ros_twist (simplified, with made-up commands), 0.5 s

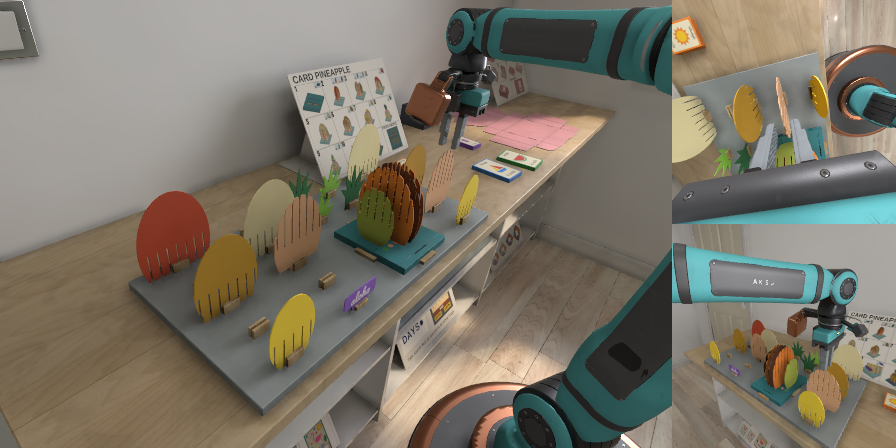R 527 -58 196, 0 0 -100, -95 -31 0, 20. Camera -91 628 520, 71 -46 -53, -51 -86 6

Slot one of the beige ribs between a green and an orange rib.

twist: {linear: {x: 0.000, y: 0.000, z: -0.048}, angular: {x: 0.00, y: 0.00, z: 0.00}}
gripper: {position: 0.020}
